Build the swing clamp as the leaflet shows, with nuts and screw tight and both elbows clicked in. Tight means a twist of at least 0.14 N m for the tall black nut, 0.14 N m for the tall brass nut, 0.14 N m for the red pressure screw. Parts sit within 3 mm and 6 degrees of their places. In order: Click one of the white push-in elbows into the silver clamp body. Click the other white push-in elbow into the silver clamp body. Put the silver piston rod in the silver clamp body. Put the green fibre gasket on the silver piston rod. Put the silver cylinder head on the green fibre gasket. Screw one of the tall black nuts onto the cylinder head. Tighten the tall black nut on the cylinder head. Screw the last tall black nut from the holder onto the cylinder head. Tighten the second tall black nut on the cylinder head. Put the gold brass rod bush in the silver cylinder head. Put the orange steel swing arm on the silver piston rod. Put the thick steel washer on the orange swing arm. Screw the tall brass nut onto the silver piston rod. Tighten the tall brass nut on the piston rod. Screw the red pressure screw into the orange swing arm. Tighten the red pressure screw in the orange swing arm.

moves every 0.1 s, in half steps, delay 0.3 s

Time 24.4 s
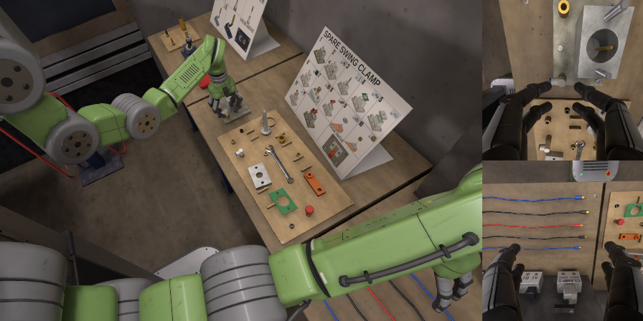C556 R557640279500600500453500588126t518426647i518574647m482574647r482426647e485600261 L460691430500600500589500546034t518525647i518475647m482475646r482525646e413626368

hold
Lt500495500i500506500m500504500r500495500
Lt500495500i500506500m500504500r500495500
Lt500495500i500506500m500504500r500495500
Lt500495500i500506500m500504500r500495500
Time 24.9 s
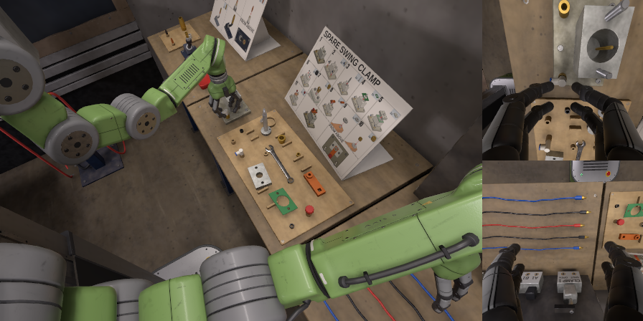C556 R557640279500600500453500588126t518426647i518574647m482574647r482426647e485600261 L459691430500600500589500546025t518520647i518480647m482478646r482521647e413626368

Lt500495500i500506500m500504500r500495500
Lt500495500i500506500m500504500r500495500
Lt500495500i500506500m500504501r500495500
Lt500495500i500506500m500504501r500495500
Lt500495500i500506500m500505500r500495500
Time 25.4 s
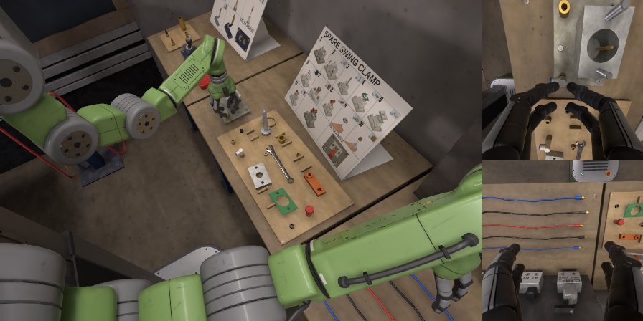C556 R557640279500600500453500588126t518426647i518574647m482574647r482426647e485600261 L459691430500600500589500546009t518513647i518488647m482484646r482514647e413626367

Lt500495500m500506500r500495500
L498502499i500503499m500506500r500495500
L498512499m500506500
L497516500t500495498i500506497m500504498r500496498
L497514498m500504498r500496498
